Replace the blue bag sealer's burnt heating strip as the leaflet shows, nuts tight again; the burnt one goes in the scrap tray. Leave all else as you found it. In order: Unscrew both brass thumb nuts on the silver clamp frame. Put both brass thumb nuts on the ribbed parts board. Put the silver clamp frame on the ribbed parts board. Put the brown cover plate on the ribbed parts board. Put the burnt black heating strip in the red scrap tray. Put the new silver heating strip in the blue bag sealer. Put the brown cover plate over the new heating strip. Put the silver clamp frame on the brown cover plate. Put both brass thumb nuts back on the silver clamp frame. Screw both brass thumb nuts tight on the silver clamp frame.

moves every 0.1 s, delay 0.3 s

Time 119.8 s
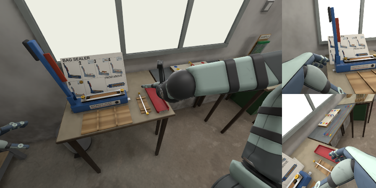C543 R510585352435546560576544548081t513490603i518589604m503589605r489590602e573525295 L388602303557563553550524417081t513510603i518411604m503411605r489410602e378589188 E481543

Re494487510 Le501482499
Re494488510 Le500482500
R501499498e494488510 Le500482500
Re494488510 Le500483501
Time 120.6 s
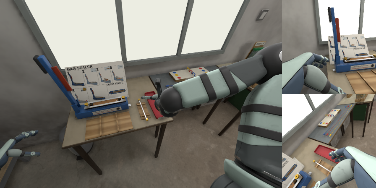C543 R510601352435546560576544548081t513490603i518589604m503589605r489590602e568530304 L388619303557563553550524417081t513510603i518411604m503411605r489410602e379591187 E481543

Re497495506 Le499489502
R501499499499500500500e498495504 Le499490502
Re498495503 Le499491502
Re498497504 L501498499e499492502
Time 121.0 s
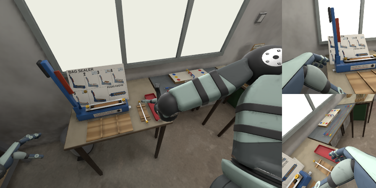C543 R510607352435547560576544548081t513490603i518589604m503589605r489590602e566533306 L388624303557563553550524417081t513510603i518411604m503411605r489410602e379591187 E481543

Le499493502
hold
hold
hold
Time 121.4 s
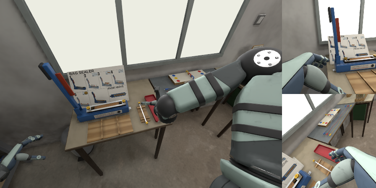C543 R510610352435547560576544548081t513490603i518589604m503589605r489590602e565534308 L388627303557563553550524417081t513510603i518411604m503411605r489410602e379591187 E481543

hold
hold
R502497499e500497501 L502497499e499494502
R502491499e500491501 L502490499e499488502
R501483499e500484501 L501482499e499483501
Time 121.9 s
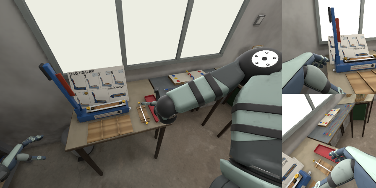C543 R510610352435547560576544548081t513490603i518589604m503589605r489590602e565534308 L388627303557563553550524417081t513510603i518411604m503411605r489410602e379591187 E481543

R501477499e501480499 L501477499e500480501
R502476499e502479498 L501476499e500480501
R502479499e501480500 L502478499e499480501
R501486500e498484503 L502485499e499479502
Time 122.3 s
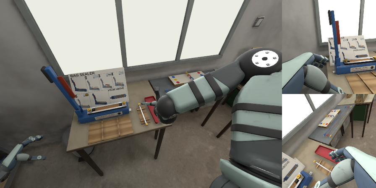C543 R510609352435547560576544548081t513490603i518589604m503589605r489590602e565534308 L388627303557563553550524417081t513510603i518411604m503411605r489410602e379591187 E481543

R501494500e498492503 L501493499
hold
hold
hold
